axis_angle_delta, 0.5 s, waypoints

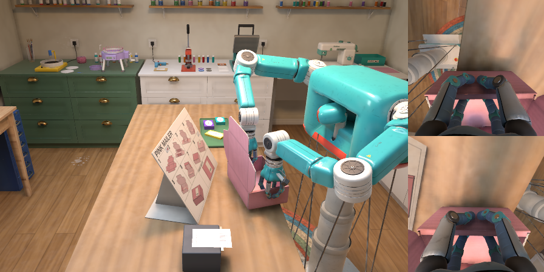R 412 -119 62, -2 -1 -100, -71 70 1, 12, tips 0 -12 122, 12 0 122, 0 14 123, -13 0 123. L 409 112 63, 0 0 -100, 70 71 0, 11, tips 0 12 123, 12 0 123, 0 -13 123, -13 0 122. Base. Camera 906 1011 773, -24 -87 -43, -97 26 1

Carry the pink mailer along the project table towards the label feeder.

right position: 0.0 0.0 -0.4; rotation: -0.51 -0.66 0.55 0.5; gripper: 0.0; thumb: -0.1 1.0 -0.5; index: -1.1 0.0 -0.6; middle: -0.5 -1.4 -0.7; ring: 1.7 0.1 -0.9
left position: -0.2 0.1 -0.4; rotation: 0.35 -0.85 -0.38 0.6; gripper: 0.0; thumb: 0.2 -1.3 -0.7; index: -1.4 0.1 -0.8; middle: 0.6 2.0 -1.3; ring: 1.9 0.2 -1.2
base: 0.0 0.0 0.0
